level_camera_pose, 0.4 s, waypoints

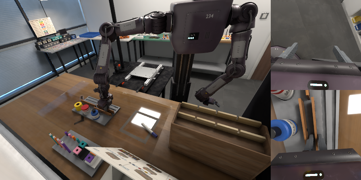R -277 643 654, -15 98 9, 49 0 87, 15. L 621 852 833, 68 72 14, 54 -36 -77, 110. Base. Camera 1576, -6 60 80, 100 10 0
R431661413485598509549500587015 L655713458568572514554464423110 B500500500

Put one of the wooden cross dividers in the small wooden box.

R431660414485598509549500587001
